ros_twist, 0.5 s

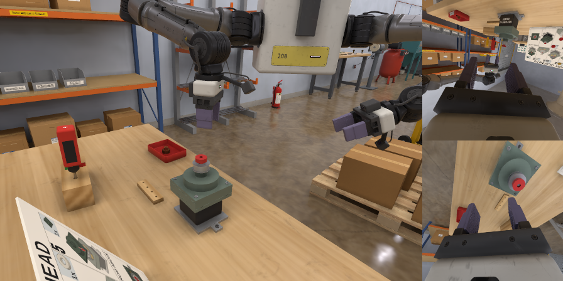R 461 -334 255, 1 0 -100, 96 -27 1, 57. L 443 31 231, -4 -91 -42, 100 -4 0, 56. Base. Camera 1073 -327 467, -91 0 -41, -1 100 2

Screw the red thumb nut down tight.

right_twist: {linear: {x: -0.077, y: 0.018, z: 0.057}, angular: {x: 0.01, y: 0.00, z: 0.36}}
right_gripper: {position: 0.057}
left_twist: {linear: {x: 0.000, y: 0.000, z: 0.000}, angular: {x: 0.00, y: 0.00, z: 0.00}}
left_gripper: {position: 0.056}
cmd_vel: {linear: {x: 0.000, y: 0.000}, angular: {z: 0.000}}
